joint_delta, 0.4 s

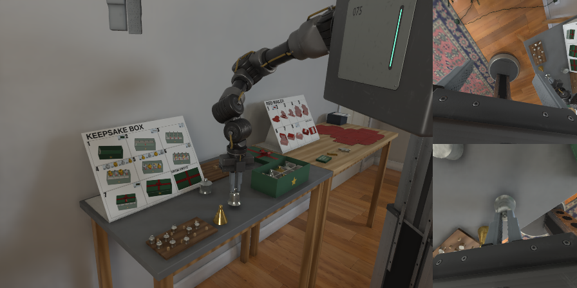R joints 55 57 -100 115 -60 -33 39, 325 -355 77, 0 0 -100, -98 -20 0, 11. L joints 130 6 -116 72 -84 43 150, 571 118 573, 1 0 -100, 0 -100 0, 110. Torso joints 878. Base. Camera 484 585 546, -9 -95 -31, -100 9 3

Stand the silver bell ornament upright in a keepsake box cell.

R592591495668397528611489 L500500501502500499502500 B500500500
